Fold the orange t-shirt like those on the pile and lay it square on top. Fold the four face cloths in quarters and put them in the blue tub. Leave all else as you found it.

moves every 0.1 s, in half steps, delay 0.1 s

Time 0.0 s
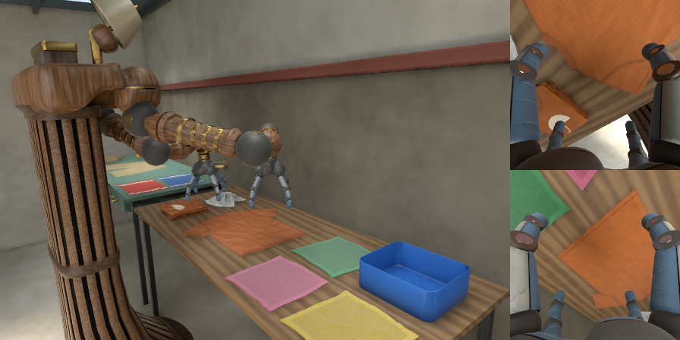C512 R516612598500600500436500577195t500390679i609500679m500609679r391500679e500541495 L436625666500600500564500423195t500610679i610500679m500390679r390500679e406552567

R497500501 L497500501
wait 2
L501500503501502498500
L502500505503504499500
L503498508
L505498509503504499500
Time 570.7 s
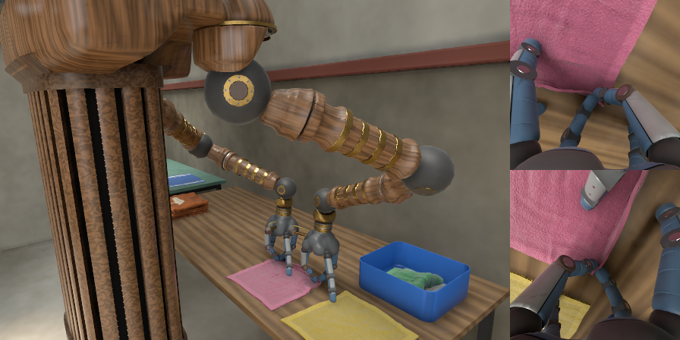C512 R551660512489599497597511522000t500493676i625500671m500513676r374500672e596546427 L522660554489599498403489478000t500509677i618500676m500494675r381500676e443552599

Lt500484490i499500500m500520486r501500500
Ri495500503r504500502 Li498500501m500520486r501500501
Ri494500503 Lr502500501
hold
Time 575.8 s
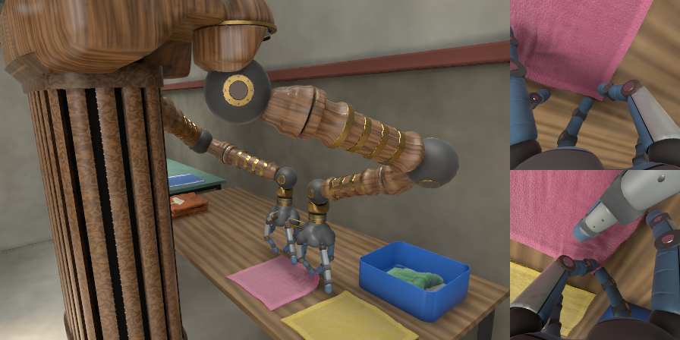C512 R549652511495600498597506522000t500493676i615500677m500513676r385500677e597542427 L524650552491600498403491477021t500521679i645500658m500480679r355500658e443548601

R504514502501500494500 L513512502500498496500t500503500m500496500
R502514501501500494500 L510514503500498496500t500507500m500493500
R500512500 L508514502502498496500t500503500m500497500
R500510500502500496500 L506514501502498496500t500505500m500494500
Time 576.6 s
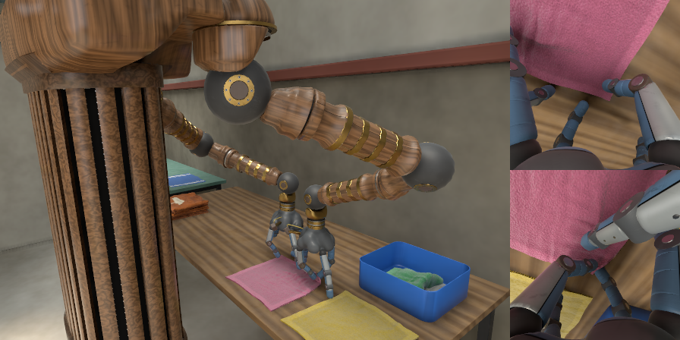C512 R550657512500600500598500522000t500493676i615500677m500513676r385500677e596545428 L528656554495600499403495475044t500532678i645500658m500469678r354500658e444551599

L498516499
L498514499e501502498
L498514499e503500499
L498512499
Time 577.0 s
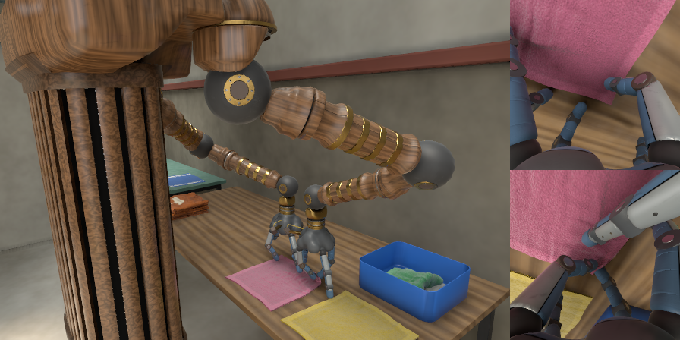C512 R550657512500600500598500522000t500493676i615500677m500513676r385500677e596544429 L528659553496600499403495475052t500536678i645500658m500464678r354500658e444553599

L499510497t500498500m500502500
L496506498t500498499m500503499r501500501
L493506496t500493497i497500503m500510496r506500505
L493506496t500487494i494500505m500518492r508500506
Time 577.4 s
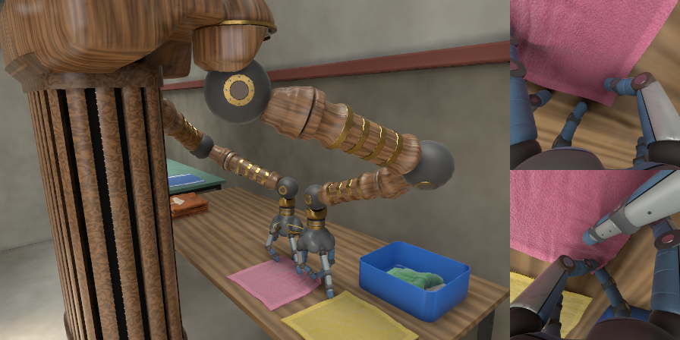C512 R550657512500600500598500522000t500493676i615500677m500513676r385500677e596544429 L527660553496600499403496475048t500534678i645500658m500466677r355500658e444553598

L493504496t500487495i491500507m500518492r508500506
L495502497t500488495i490500508m500517492r508500506
L495500497499500502500t500491496i493500505m500513494r508500506
L494500499t500493497i497500502m500509496r508500505
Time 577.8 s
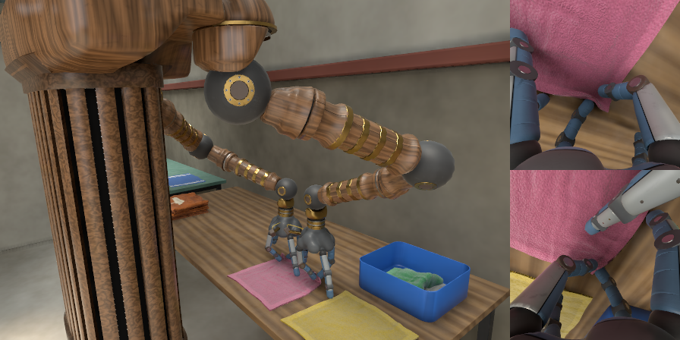C512 R550657512500600500598500522000t500493676i615500677m500513676r385500677e596544429 L526661553495600499403495475013t500519672i633500669m500486668r364500665e443553598

L494500499t500495499i498500501m500506499r508500505
L492500498t500496500i496500502m500504500r508500505
L493500496499500502500t500495499i495500503m500505499r508500505
L495500497t500491498i494500503m500509498r508500504
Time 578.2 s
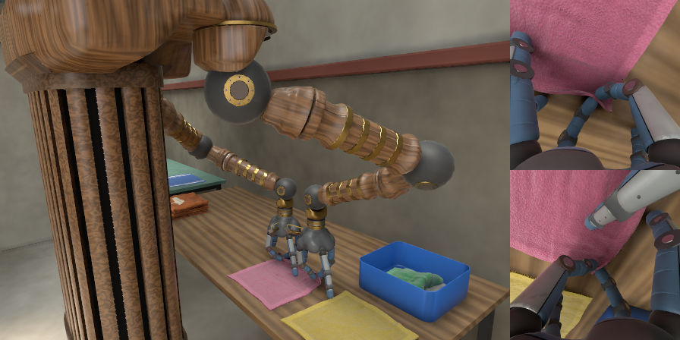C512 R550657512500600500598500522000t500493676i615500677m500513676r385500677e596544429 L525660553495600499403494475002t500514671i628500671m500493667r374500671e443553598

L495500497t500489497i494500503m500509498r509500504
L494502499499500502500t500490497m500509498r507500503
L494502499t500489497i495500503m500509498
L495500497501500503500t500492498i495500503m500506500
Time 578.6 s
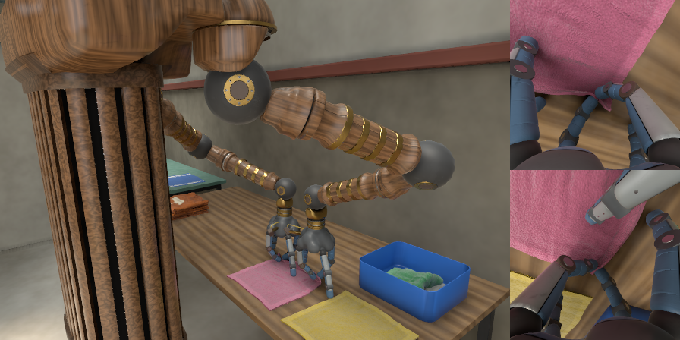C512 R550657512500600500598500522000t500493676i615500677m500513676r385500677e596544429 L524660552493600498403493475000t500513675i622500674m500493670r383500676e442553599

L493502496500500504500r501500501
L493504496t500492497i498500500m500506499
L494504499498500504500t500491496i501500499m500508497r499500500
L494504499t500485491i501501499m500517489r498500499
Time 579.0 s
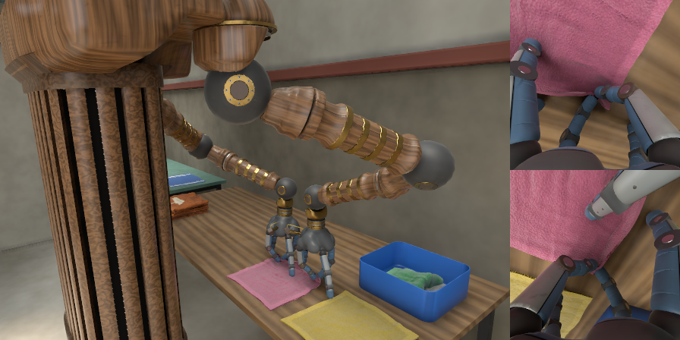C512 R550657512500600500598500522000t500493676i615500677m500513676r385500677e596544429 L523660552491600497404491475001t500513677i618499676m500492675r384500677e443553598

L495504497501500503500t500483489i499501500m500521486r499500499
L495504497501500503500i497500501
Lt500483489i497500501r501500501
hold
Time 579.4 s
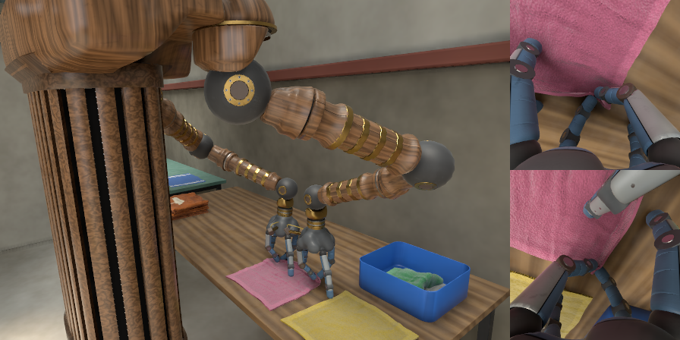C512 R550657512500600500598500522000t500493676i615500677m500513676r385500677e596544429 L522660552489599497404488475000t500512677i618500676m500492675r383500676e444553598

hold
hold
Lr501500500
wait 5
R498494499 L499494497
R496486498 L497486496
R497480496 L497478496i499500501
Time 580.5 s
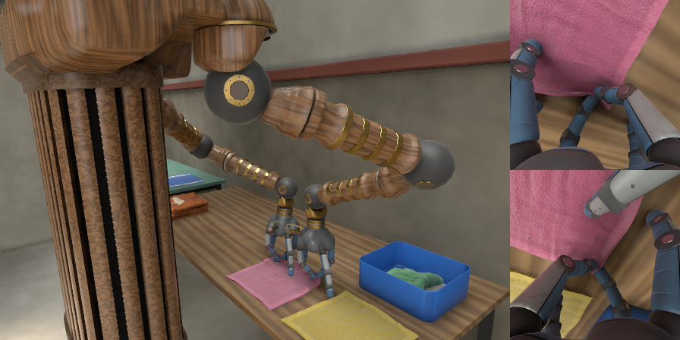C512 R550656512500600500598500522000t500493676i615500677m500513676r385500677e596544429 L522659552489599497404488475000t500512677i617500676m500492675r385500677e444553598

R494478495 L495474496e500484509
R492476494 L492472494e497482510
R490474493 L490470493e496484509
R486472491 L486468491
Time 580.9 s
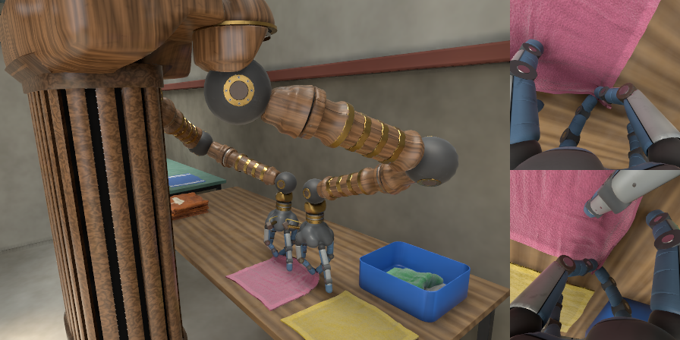C512 R549650511500600500598500522000t500493676i615500677m500513676r385500677e598542428 L521653551489599497404489475000t500512677i616500677m500492675r385500677e443550600

R483472489 L481468489
R478472485 L477466482
R473472482501500498500 L474466481501500498500
R470474479500500496500e505488504 L470470479500500496500
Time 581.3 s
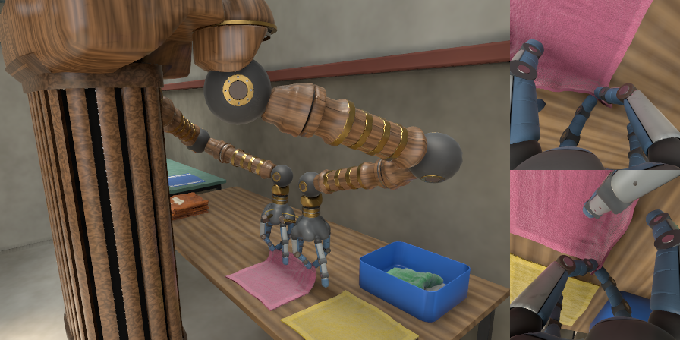C512 R545644509500600500598500522000t500493676i615500677m500513676r385500677e599539427 L517646548489599497404489475000t500512677i616500677m500492675r385500677e440547602

R465476476500500496500e503490508 L467472477501500494500
R460480476501500494500e500496509 L459476474502502492500
R458484473502500492500e497502512 L457480470503502490500
R454490471502500492500e495506515 L455486469503502488500
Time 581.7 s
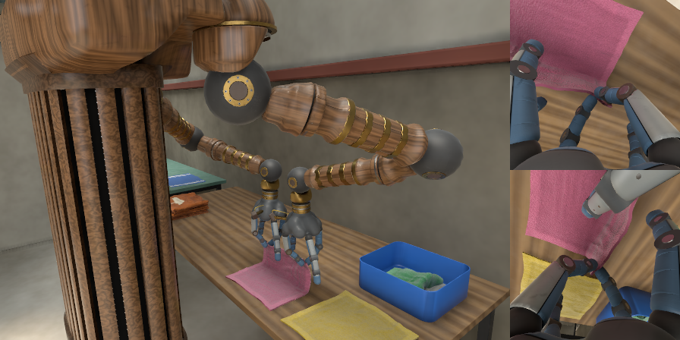C512 R538639504504600501598495522000t500493676i615500677m500513676r385500677e599538427 L510640543495600499403495476000t500512677i616500677m500492675r385500677e433546604

R453494468500500491500 L453492468503502486500
R453500468501500489500 L453496468503500486500e452504503
R452504470503500488500 L453500468503500486500
R454510471503500490500 L455508469503502486500
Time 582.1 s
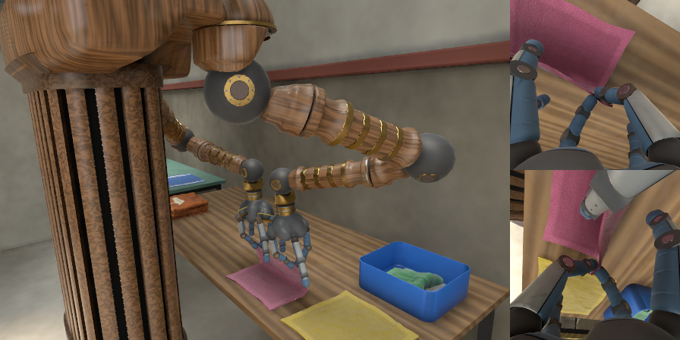C512 R528638497512599503597488521000t500493676i615500677m500513676r385500677e598540431 L500638537506600501403506476000t500512677i616500677m500492675r385500677e423546605

R456514472501500489500e481530531 L458514468503502486500
R459518474501500489500e480528532 L460518472504502487500
R462522477502500492500e477530529 L463520475503502488500
R468526478501500494500e478530523 L467524477503500490500
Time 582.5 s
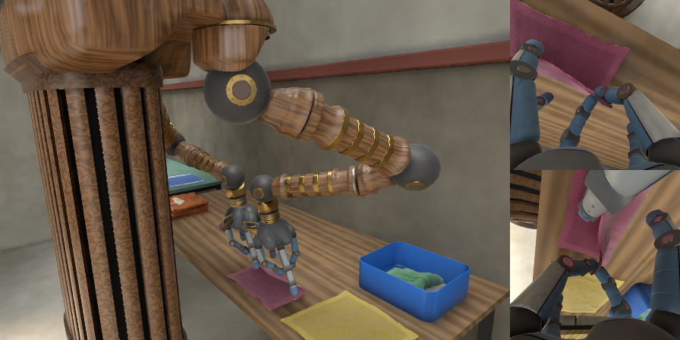C512 R519641491519598505596480521000t500493676i615500677m500513676r385500677e593547437 L492641531517599504404517478000t500512677i616500677m500492675r385500677e413550603

R472528480501500494500e480530519 L472526480502500492500
R477528484e480526515 L477528482501500494500
R480528486500500496500e483524512 L480530486500502496500
R486528489e486520506 L483530489
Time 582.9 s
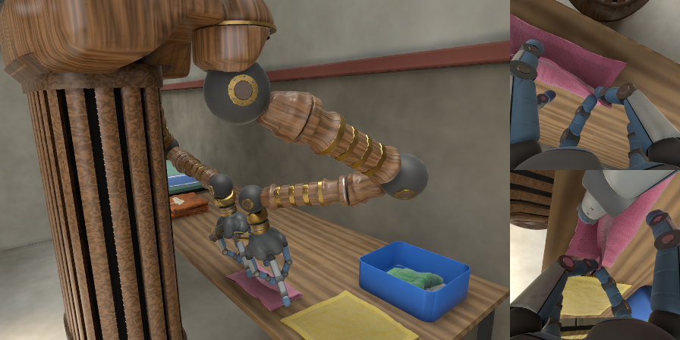C512 R514646488523597505595477521000t500493675i615500677m500513676r385500677e589553441 L486646526522597505405523479000t500512677i616500677m500492675r385500677e407554601

R486528491e490516502 L486528491501500498500
R492526494e493512501 L492526494
R494524495e496510500 L494524495
R495520496 L497520496
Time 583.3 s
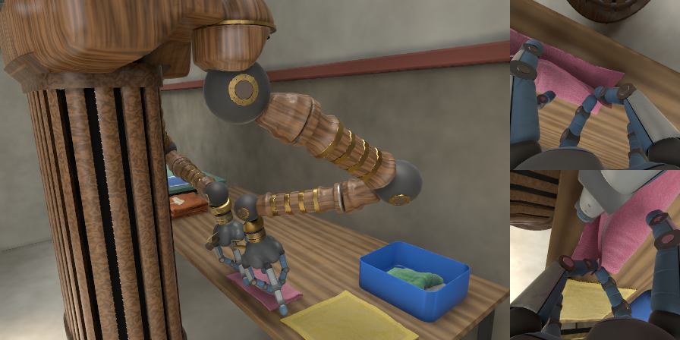C512 R512652486524597505595476521000t500493675i615500677m500513676r385500677e586557442 L484652525524597505405524479000t500512677i616500677m500492675r385500677e404556599

R497516496 L499518497
R499510497
R500504500
hold
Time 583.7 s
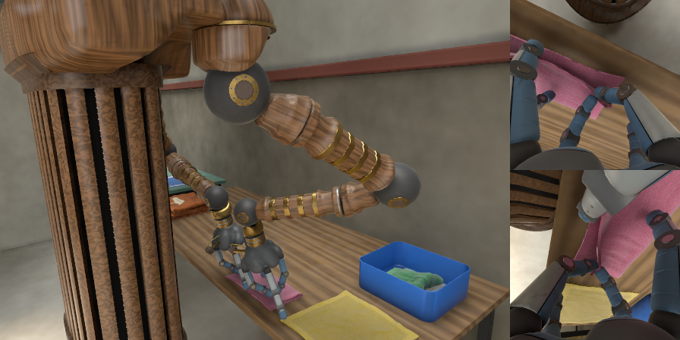C512 R511655486524597505595476521000t500493675i615500677m500513676r385500677e585558442 L484655525524597505405524479000t500512677i616500677m500492675r385500677e404558598

hold
R495502496 L494502495
R492502494 L488504492
R490504493 L487504489
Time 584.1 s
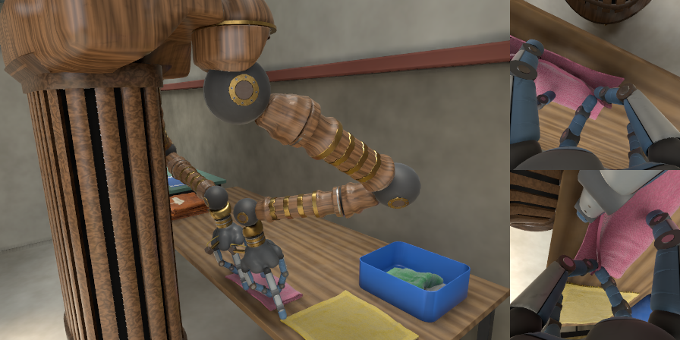C512 R511655486524597505595476521000t500493675i615500677m500513676r385500677e585559442 L483655525523597505405524479000t500512677i616500677m500492675r385500677e404558598

R492504494t500514491i501500500m500477485 L489502490
R493502492501500503500t500508495i508500496m500483490r492500497 L487502494499500502500t500488493i508500496m500514491r492500496
R493502492500500504500t500497500i517500491m500495498r484500491 L488502497500500504500t500498498i517500491m500501499r480500489
R493502492499500506500t500489503i526500484m500505502r477500487 L487502498499500506500t500506501i528500482m500490503r480500489
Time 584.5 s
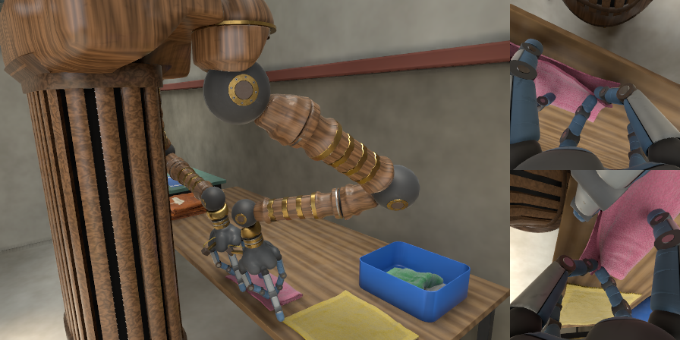C512 R509655485523597505595477521001t500493676i619500675m500513676r381500675e585560441 L481655523523597505405523479000t500512678i619500676m500492675r381500675e403558598

R493502492499500506500t500489503i520500487m500505503r484500490 L487500498499500506500m500490504r479500486
R493500492497500505500t500486503i515500488m500511503r486500490 L487500498499500506500t500510502i512500491m500485505r485500489
R493500492497500505500t500495501i507500494m500505502r490500492 L487502498500500504500t500505501i506500495m500493502
R493500492500500504500t500495500m500506500 L487502498500500504500t500506500m500493500
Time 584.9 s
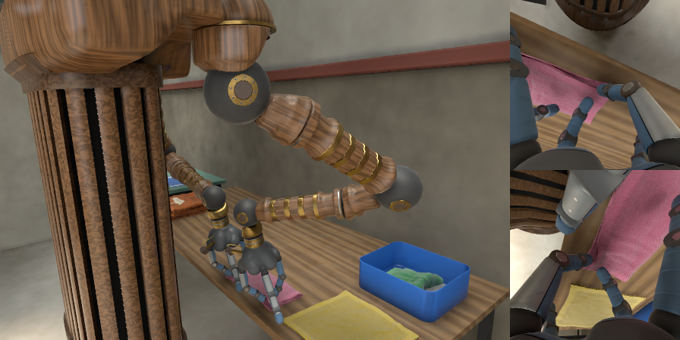C512 R508655483518598504596481521021t500479679i643500660m500520679r360500663e586560439 L478655523518598504404519479020t500520679i643500660m500480679r356500660e403558598

R491502491500500504500t500499500m500502500 L488502497499500506500t500501500m500498500
R491502491499500506500t500495500m500506500e504494495 L490500497499500506500t500505500m500495500r498500498
R494502490499500506500 L487500498497500505500
R493500488498500508500 L485500495498500508500
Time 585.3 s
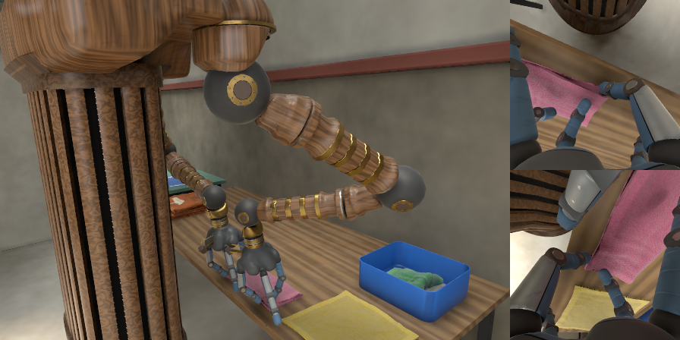C512 R506655482515599503597485521029t500475679i646500657m500524679r354500657e586559437 L476655523514599503403515479029t500525679i645500659m500476679r356500659e404557599

R490498484498500508500 L483500494497500510500
R493496483497500510500 L484494497499502511500
R497490483497498512500 L486484506498504513500
R508474479497496510500 L486464515498506513500
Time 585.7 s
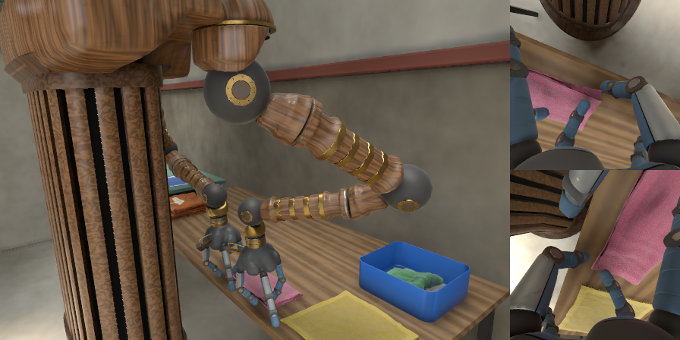C512 R504655478508600502597492522034t500473679i646500657m500527679r354500657e588558434 L472654522507600502402507480034t500527679i645500659m500474679r356500659e405556599

R514460476499496511500e530456470 L483448521497508510500e511444528
R519454474498494508500 L486452520498512508500
R522456473497490505500 L491464518500518504500
R527460476498484504500 L496472518501522503500
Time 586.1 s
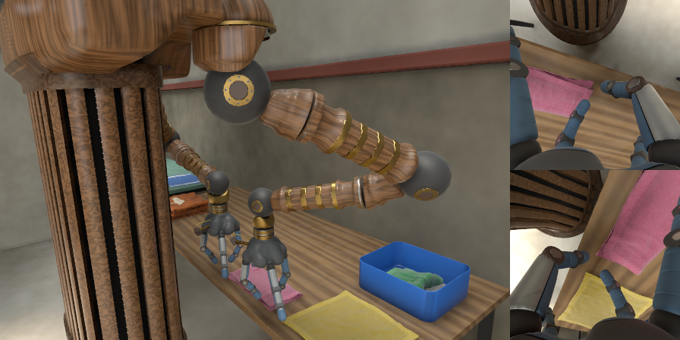C512 R507646473501600500597499526034t500473679i646500657m500527679r354500657e594549427 L469644527501600500401501487034t500527679i645500659m500474679r356500659e407546605

R531464477499480502500 L498476517499524502500
R538466481500478500500e527428486 L502478519500524500500
R545470486500478500500e526422488 L506480521500524500500
R549472491500480500500e524420483 L507482521500524500500
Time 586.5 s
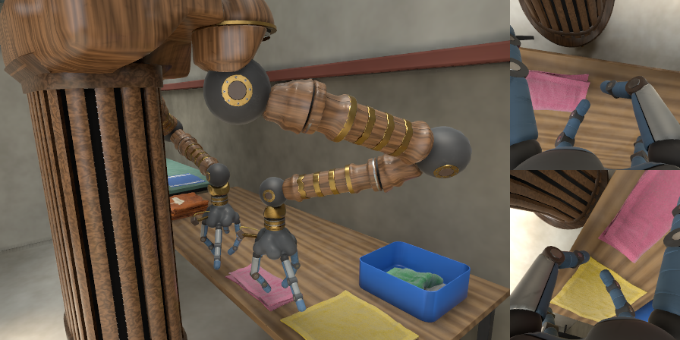C512 R515637469500600500591500541034t500473679i646500657m500527679r354500657e600536422 L469639531500600500400500505034t500527679i645500659m500474679r356500659e410535609

R552474494500480500500 L510486520500522500500
R552478494498480499500 L513488520500520500500
R553482497498482499500 L514492518500520500500
R553486501500484500500 L514494518500518500500
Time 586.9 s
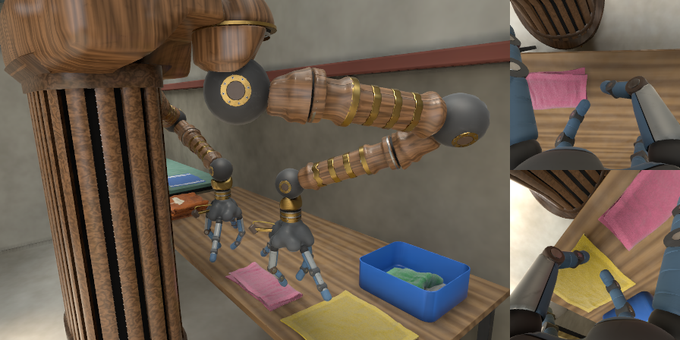C512 R527632468500600500584500554034t500473679i646500657m500527679r354500657e605519418 L472635536500600500402500522034t500527679i645500659m500474679r356500659e414525612

R548490501500486500500 L515496514500516500500
R542494500500488500500e503452488 L513498511500514500500
R533498501500490500500e504460493 L511500510501512498500
R518500500e502478496
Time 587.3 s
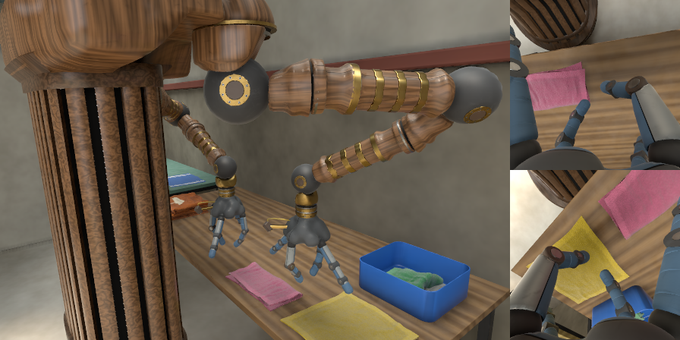C512 R537630469500600500578500563034t500473679i646500657m500527679r354500657e607507414 L475635539500600500406500534034t500527679i645500659m500474679r356500659e418519613

hold
hold
hold
Rt500496501i498500501m500504501r502500501
Rt500476507i490500508m500524506r510500508
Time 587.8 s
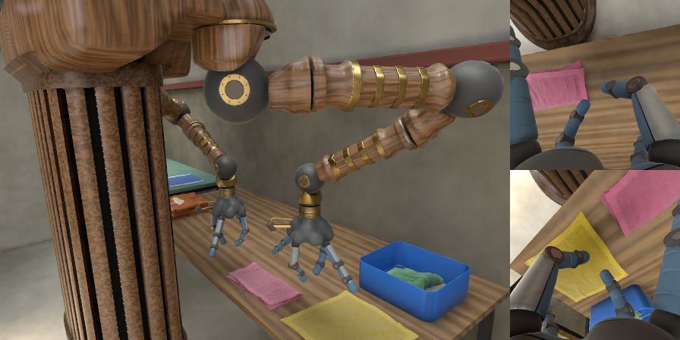C512 R538630469500600500577500564034t500473679i646500657m500527679r354500657e607504414 L475635539500600500406500535034t500527679i645500659m500474679r356500659e419518614

Rt500452507i478500515m500553507r522500515
Rt500434502i470500518m500571501r530500518
Rt500444495i473500514m500562494r527500514
Rt500462492i483500508r517500508
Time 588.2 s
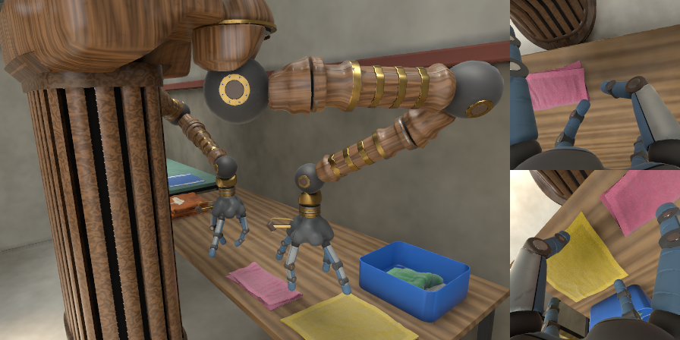C512 R538630469500600500577500564148t500416686i622500674m500584686r378500674e607504414 L475635539500600500406500535034t500527679i645500659m500474679r356500659e419518614

hold
hold
hold
hold
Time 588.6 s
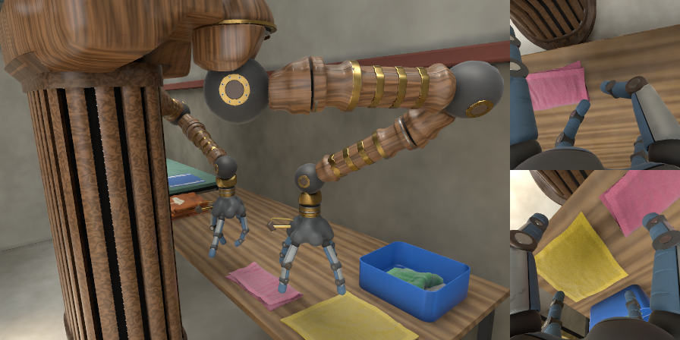C512 R538630469500600500577500564195t500390679i610500679m500609679r390500679e607504414 L475635539500600500406500535034t500527679i645500659m500474679r356500659e419518613

R502500496500498500500t500503500i497500500m500497500r503500500 L505502498500504500500t500503500m500497500
R505500494t500504500 L509502495500510500500
R506500492500496500500t500505500i495500500m500496500r505500500 L512502493498514499500t500505500m500494500
R507500490500494500500t500502501i497500501m500498501r503500501 L515504492498516499500t500502500m500497500
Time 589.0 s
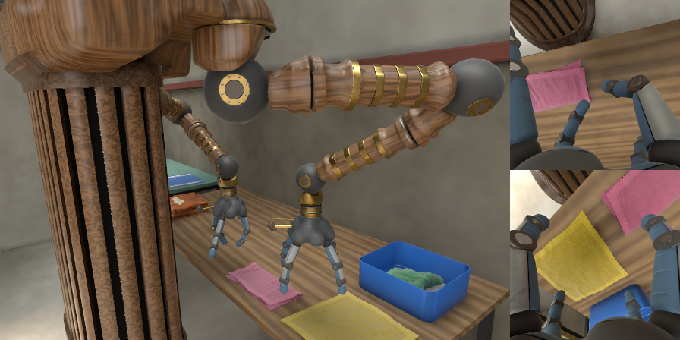C512 R539630468500600500576500564194t500393679i607500679m500607679r393500679e607503413 L477635539500600500408500540038t500529679i645500659m500471679r356500659e421518614

R507500490500494500500t500508503i487500504m500487504r513500504 L517508493499518497500t500505500m500494500
R509500491501494498500t500503500i497500500m500497500r503500500 L517510493497520496500
R510500489501494498500 L515512492497520496500
R511500487500494500500t500501498i500500497m500501497r500500497 L515516492499522497500
